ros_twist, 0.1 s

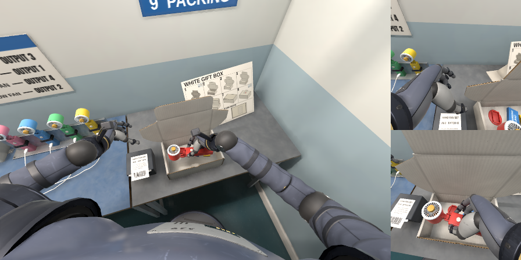R 413 86 939, -34 49 -80, 94 26 -24, 18, tips 15 24 124, 14 70 125, 7 45 63, -10 42 56, -22 42 51. L 418 323 1012, 40 -47 -79, -76 -65 0, 54, tips 15 0 124, 15 -94 125, 6 -43 74, -10 -40 66, -22 -39 60. Base. Head 9 56. Camera 121 11 1549, 55 9 -83, 16 -99 0

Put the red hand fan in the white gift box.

right_twist: {linear: {x: 0.002, y: 0.003, z: -0.121}, angular: {x: 0.00, y: 0.00, z: 0.00}}
right_gripper: {position: 0.003}
right_thumb: {thumb_x: 0.000, thumb_y: 0.000, thumb_z: 0.000}
right_index: {index_x: 0.000, index_y: 0.000, index_z: 0.000}
right_middle: {middle_x: 0.000, middle_y: 0.000, middle_z: 0.000}
right_ring: {ring_x: 0.000, ring_y: 0.000, ring_z: 0.000}
right_little: {little_x: 0.000, little_y: 0.000, little_z: 0.000}
left_twist: {linear: {x: 0.000, y: 0.000, z: 0.000}, angular: {x: 0.00, y: 0.00, z: 0.00}}
left_gripper: {position: 0.054}
left_thumb: {thumb_x: 0.000, thumb_y: 0.000, thumb_z: 0.000}
left_index: {index_x: 0.000, index_y: 0.000, index_z: 0.000}
left_middle: {middle_x: 0.000, middle_y: 0.000, middle_z: 0.000}
left_ring: {ring_x: 0.000, ring_y: 0.000, ring_z: 0.000}
left_little: {little_x: 0.000, little_y: 0.000, little_z: 0.000}
cmd_vel: {linear: {x: 0.000, y: 0.000}, angular: {z: 0.00}}
head: {pan: 0.00, tilt: 0.00}
